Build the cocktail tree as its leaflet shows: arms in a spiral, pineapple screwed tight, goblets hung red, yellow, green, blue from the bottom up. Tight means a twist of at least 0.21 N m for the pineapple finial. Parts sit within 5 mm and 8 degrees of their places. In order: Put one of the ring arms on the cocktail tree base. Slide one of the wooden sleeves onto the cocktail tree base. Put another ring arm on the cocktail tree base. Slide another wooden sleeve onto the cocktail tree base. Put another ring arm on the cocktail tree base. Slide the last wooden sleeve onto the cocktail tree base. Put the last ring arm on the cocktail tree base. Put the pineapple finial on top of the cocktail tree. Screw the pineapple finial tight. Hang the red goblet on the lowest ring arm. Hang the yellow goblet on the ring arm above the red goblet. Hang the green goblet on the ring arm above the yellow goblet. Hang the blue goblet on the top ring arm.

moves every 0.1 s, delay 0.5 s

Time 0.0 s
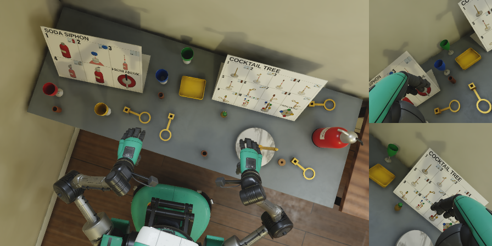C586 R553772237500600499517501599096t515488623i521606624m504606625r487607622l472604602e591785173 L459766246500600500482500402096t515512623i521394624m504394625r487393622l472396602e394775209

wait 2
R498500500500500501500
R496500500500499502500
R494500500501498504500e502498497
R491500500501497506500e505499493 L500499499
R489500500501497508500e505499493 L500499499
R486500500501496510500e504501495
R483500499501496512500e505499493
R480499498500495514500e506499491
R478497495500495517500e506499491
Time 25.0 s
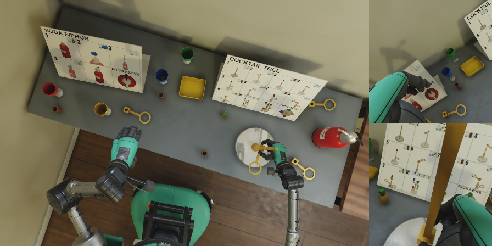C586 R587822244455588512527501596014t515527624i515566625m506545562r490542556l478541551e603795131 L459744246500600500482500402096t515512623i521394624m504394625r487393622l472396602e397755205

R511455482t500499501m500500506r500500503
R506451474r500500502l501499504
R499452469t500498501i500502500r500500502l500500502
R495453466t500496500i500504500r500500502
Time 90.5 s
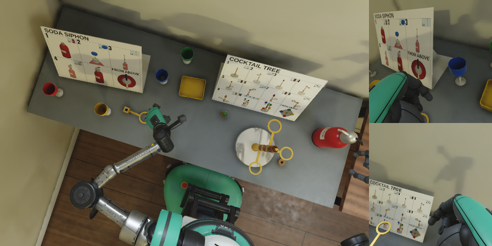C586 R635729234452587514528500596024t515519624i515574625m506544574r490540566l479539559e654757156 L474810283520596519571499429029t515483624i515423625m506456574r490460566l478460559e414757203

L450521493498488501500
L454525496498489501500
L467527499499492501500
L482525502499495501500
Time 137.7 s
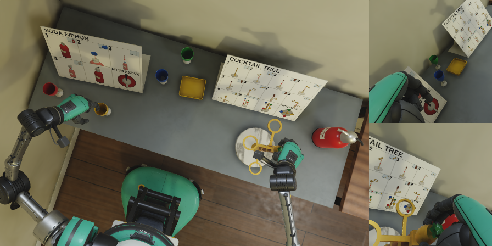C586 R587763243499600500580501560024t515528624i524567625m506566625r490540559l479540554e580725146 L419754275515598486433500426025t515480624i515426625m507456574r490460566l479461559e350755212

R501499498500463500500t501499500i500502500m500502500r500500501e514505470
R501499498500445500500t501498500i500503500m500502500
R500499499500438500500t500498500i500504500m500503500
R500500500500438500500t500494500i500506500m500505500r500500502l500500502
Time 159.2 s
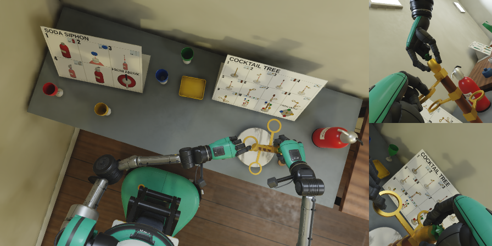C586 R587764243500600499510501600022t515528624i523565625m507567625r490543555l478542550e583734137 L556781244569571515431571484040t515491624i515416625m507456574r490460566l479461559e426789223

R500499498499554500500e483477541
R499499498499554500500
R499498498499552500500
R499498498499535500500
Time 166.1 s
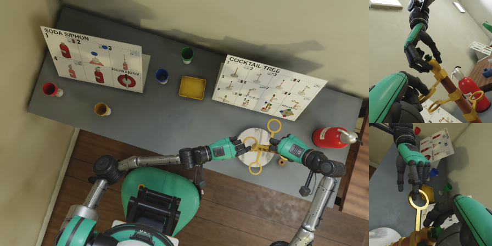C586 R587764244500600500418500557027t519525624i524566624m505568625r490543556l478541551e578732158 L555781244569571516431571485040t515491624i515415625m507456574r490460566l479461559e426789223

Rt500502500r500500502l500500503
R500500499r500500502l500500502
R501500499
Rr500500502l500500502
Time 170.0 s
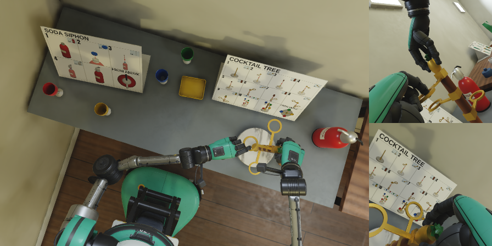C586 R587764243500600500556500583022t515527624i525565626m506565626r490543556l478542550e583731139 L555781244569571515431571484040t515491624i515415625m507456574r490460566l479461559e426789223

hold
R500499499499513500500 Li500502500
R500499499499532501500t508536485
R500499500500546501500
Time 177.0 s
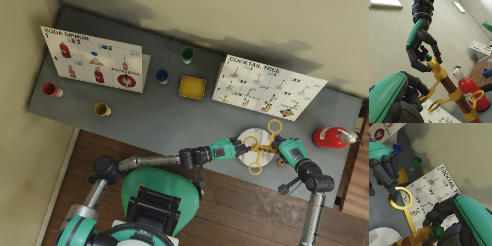C586 R587764243500600500474500597022t511528624i524564625m507566624r490543556l478542551e583734140 L555781243569571515431571484040t515491624i515415625m507456574r490460566l479461559e426789223

R500499500500517500500e500497496
R500499500500528500500
R500499500500523500500t516535485 Li501504500
R501499500500511500500
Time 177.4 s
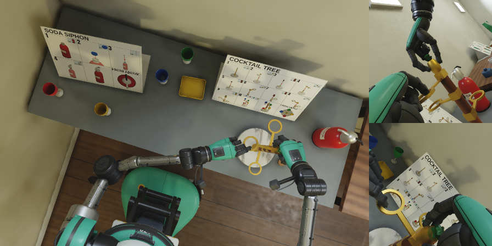C586 R587764243500600500484500599022t511528624i525564625m507566624r490543556l478542551e583734138 L555781243569571516431571484041t515491624i515415625m507456574r490460566l479461559e426789223

Rm498481492 Li501505500
hold
R502500499500504500500
R501500499500516500500
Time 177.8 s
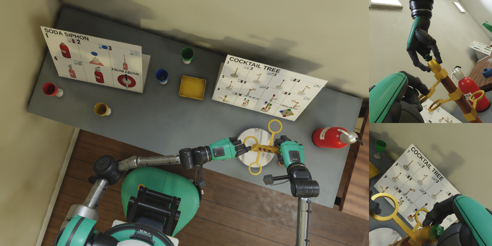C586 R586764243500600500511500599022t514528624i524563624m507567625r490543556l478542551e583734136 L555781244569571515431571484040t515491624i515415625m507456574r490460566l479461559e426789223

R501500500499527500500 L499500498
R502499500500523500500e498492503
hold
L500499498i501506500
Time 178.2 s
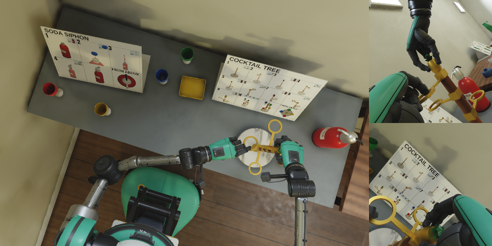C586 R586764243500600500514500599022t515528624i524563624m507567625r490543556l478542551e583734136 L555781244569571515431571484040t515491624i515415625m507456574r490460566l479461559e426789223

R503500497499501500500t493521490i499489496m499483493
Rt492512495i499489497m499487495
hold
Rt493514494i498487496m499486494 Li500501501
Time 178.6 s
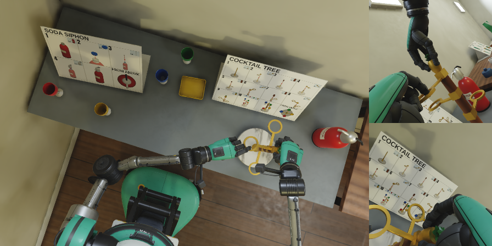C586 R586764244500600501538499592004t527542620i523557623m507564624r490543556l478542551e583732137 L555781243569571515431571484040t515491624i515415625m507456574r490460566l479461559e426790223

R500499498500500500500t493515493m499485494
Ri498486494m499485493 Li500501500
R500500498t493516492i498485494m498484493 Li500501500
Li500500499
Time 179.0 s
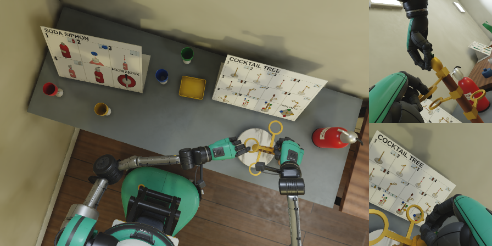C586 R587764244501600501539499592000t527550617i523556623m506559623r490543556l478542551e583731137 L555781243569571515431571484039t515491624i516418625m507456574r490460566l479461559e426789223

Rt493517491 Li500499500
Ri497484493m499485492 Li500499500
Rt494514492i497486494m499487493l500500501 Li500499500
R500500496t493495500i499500499m499501498r500498502l500500502 Li500499500
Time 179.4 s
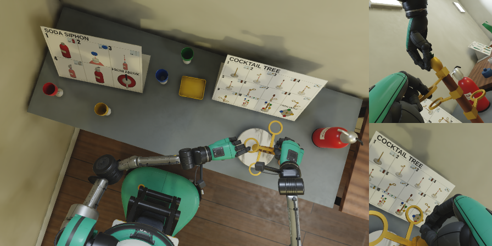C586 R587764245501600501539498592000t527551618i523557624m507557624r490543556l478542551e583731137 L555781243569571515431571484039t515491624i515418626m507456574r490460566l479461559e426789223

Rt489469506i501520502m499517502r500499504l501497504
Rt489457506i502530502m499526502r500499506l501497507
Rt489456505m500524502r500499505l501498506
Rt489462500m499517500
Rt496487499i500503499m499507499r500500502
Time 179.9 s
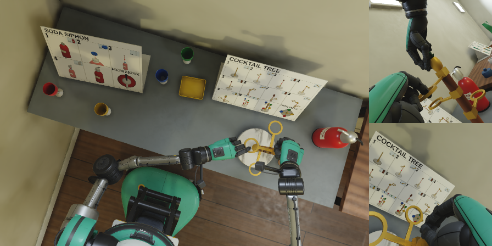C586 R587764245501600501539498592000t526550618i522557624m507556624r490543556l478542551e583731137 L555781243569571515431571484039t515491624i515417625m507456574r490460566l479461559e426790223

Rt500501500r500500502l500500502
Rt502508501r500500502l500500501
Ri500499499
Rr500499501
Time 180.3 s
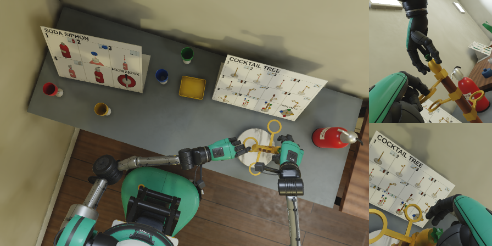C586 R587764244501600501539499592064t514506624i524586627m507583626r490541563l479539558e583731137 L555781243569571515431571485040t515491624i515416625m507456574r490460566l479461559e426790223

Rt501502500r500499501
hold
Rt500501500
hold
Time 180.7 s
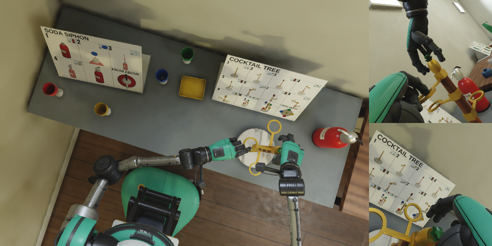C586 R587764244501600501539499592064t514507624i524586626m506586625r490541565l478539559e583731137 L555781243569571515431571484040t515491624i515416625m507456574r490460566l479461559e426790223

hold
hold
hold
R500500500499500500500
R499500501
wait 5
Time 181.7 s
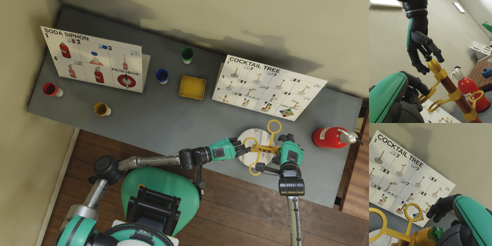C586 R587764244501600500539500592062t515508624i524585625m506586625r490540566l479539559e583731137 L555781243569571515431571484040t515491624i515416625m507456574r490460566l479461559e426790223

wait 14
R501499499t500501500i500499500
R502500495t500507500i500493500m500494500
R503501492t500512500i500488500m500489500
R502501493t500512500i500489500m500488500
R501500497t500503500i500499500m500499500
Rt501514498i499494499m500495499r500501498l500500498
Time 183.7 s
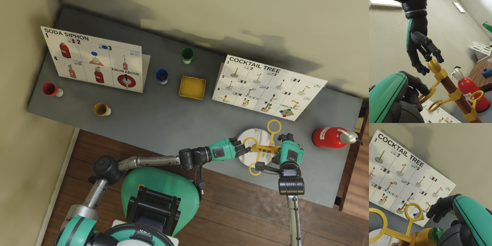C586 R587764244501600500539500592062t515509624i524585625m506586625r490540566l479539559e583731137 L555781243569571515431571484040t515491624i515416626m507456574r490460566l479461559e426790223

Rt500501500i500498500m500497500r500500501l501500500
Rt501508499i499495500m500494499r500500499
Rt501517495i499490498m500490497r500500498l500501498
Rt502524492i499487497m500488496l500500497
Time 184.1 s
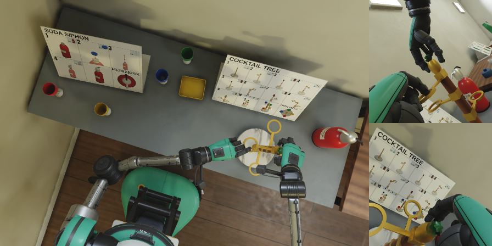C586 R588764241501600500539500592039t515520624i524574625m506575625r490540566l479539559e583732135 L555781243569571515431571485040t515491624i515416626m507456574r490460566l479461559e426790223

Rt499493501i501501500m500502501r500500501l500500501
Rt499489503m500505503l500500502
Rt499488503i500502501l500500502
Rt500494501l500500501
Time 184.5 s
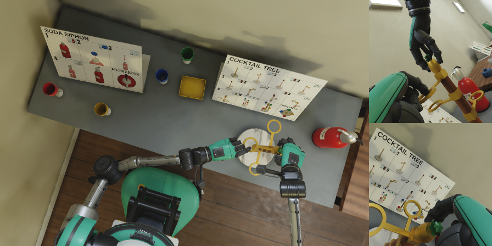C586 R588764242501600500539500592027t516529623i523571625m506570624r490540565l479539559e583732135 L555781243569571515431571484040t515491624i515416626m507456574r490460566l479461559e426790223

Rt500500499
Rt500502499i500499500m500499499
hold
hold
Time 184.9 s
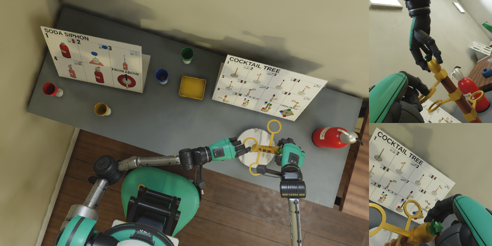C586 R588764242501600500539500592036t515521625i524572625m506572626r490540565l479539559e583732135 L555781243569571515431571484040t515491624i515416626m507456574r490460566l479461559e426790223

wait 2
R500499500500501500500t500505500i500493499m500495500
R499499501500502500500t500510500i500488499m500489500
R499499501500502500500t500511500i500499500m500488500
R499500500t500511500m500501500
Rt501507498i499495499m500497498
Rt503523491i498485496m500488494r500500498l500500498
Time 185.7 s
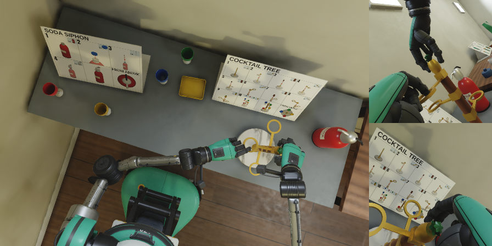C586 R588764242500600500540500592034t515522624i524572626m506571625r490540566l479539560e583732135 L555781243569571515431571484040t515491624i515416626m507456574r490460566l479461559e426790223

Rt505535482i497476492m499478489r500500497l501500497
Rt505538480i496475491m499477489
Rt505540480i496475491m499478490r500500497l501501497
Rr500500497
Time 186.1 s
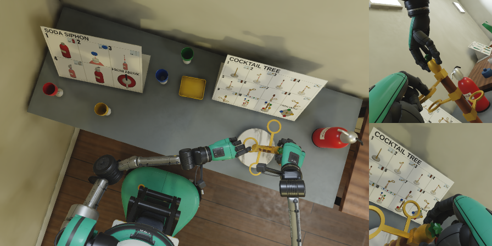C586 R587764242500600500541500591025t515529625i524570626m506568626r490540566l479539560e583732136 L555781243569571515431571485040t515491624i515416626m507456574r490460566l479461559e426790223

R499499500500502500500l500500498
R498500500500514501500r500500497l500500498
R497500500500525501500
R497499499500521500500t508539480r500501497l500501498
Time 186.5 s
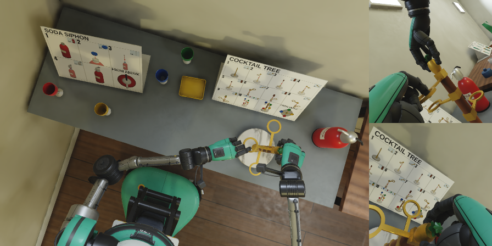C586 R588764242500600500541500591021t515530624i524568625m506565625r490540563l479539556e583732136 L555781243569571515431571484040t515491624i515416626m507456574r490460566l479461559e426790223

R498499499
hold
Rt514539480i496478492m499478489r499501499l500501498
R499499498499503500500
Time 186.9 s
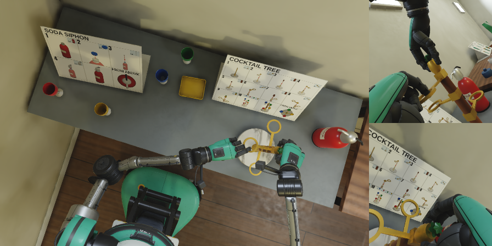C586 R587764242500600500557500582020t510531623i524567625m506565625r491540559l479540554e583731137 L555781243569571515431571484040t515491624i515416626m507456574r490460566l479461559e425790223

R499499499499515500500
R500499499500526500500t515539480i496477491r500501499e494485515
R500499499500522500500
Rt519539480r500501499
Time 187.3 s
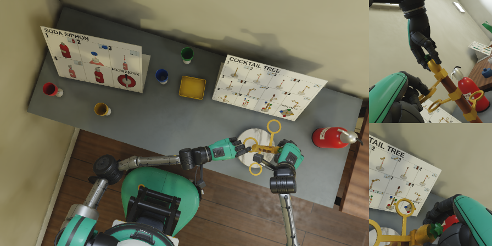C586 R587764242500600500563500578020t509531623i525566625m506565625r490541557l479541552e582730138 L555781243569571515431571484040t515491624i515416626m507456574r490460566l479461559e425790223

Rt521539480m501478489
Rt522539479
R500499498499503500500
R499499499499511500500t522540479i493478492m497477489
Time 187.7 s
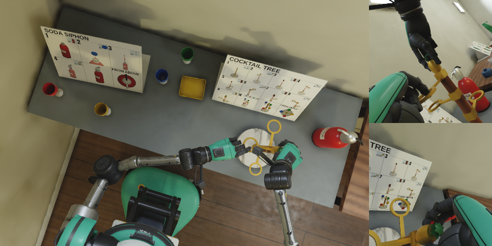C586 R587764243500600500580499561018t505532622i526564625m504565625r490542556l478541551e581727142 L555781243569571515431571484040t515491624i515416626m507456574r490460566l479461559e425789223

R499499500500518501500
R499499500500515501500t523540478i493477490
R500499499500508500500 Li500501500
hold
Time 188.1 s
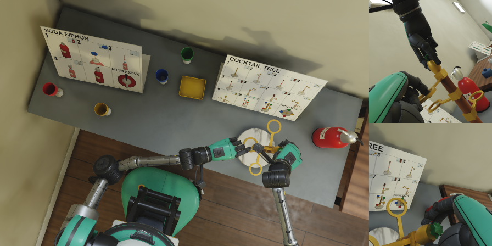C586 R587764242500600500581500559018t507532623i527564625m509565625r490543556l478541551e581726143 L555781243569571515431571484040t515491624i515416626m507456574r490460566l479461559e426789223

hold
Li501502500
hold
hold
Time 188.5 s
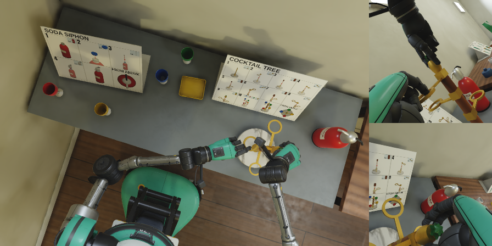C586 R587764242500600500589500545018t506531623i526564625m506565625r490543556l478541551e580725146 L555781244569571515431571484041t515491624i515414625m507456574r490460566l479461559e426789223

Li501503500
Ri493476490
hold
R500499498 Li502503500
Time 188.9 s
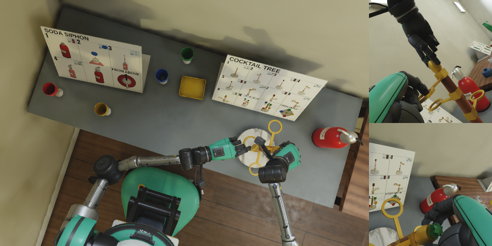C586 R587764242500600500590500544018t506531623i527564625m506565625r490543556l478541551e579725146 L555781244569571516431571484041t515491624i514415625m507456574r490460566l479461559e426789223

Ri499477491m499480490
R497499501500498500500t519535482i501480493m500489494 Li502503500
R497499504500493500500t515527488i502483495m501510506
R497499505500491500500t511519492m501509505
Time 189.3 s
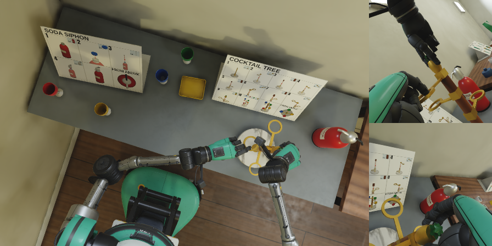C586 R588764242500600500590500544019t508530623i521566625m506563625r490543556l478541551e579725146 L555781244569571516431571484041t515491624i514415625m507456574r490460566l479461559e426789223

R497500504500493501500t508515494i499482495 L499500499
R497500503500495501500t506513495i499483495 L498500497
Rt506513496i500484496m500501501 L498500497
Rt505512496m500502501
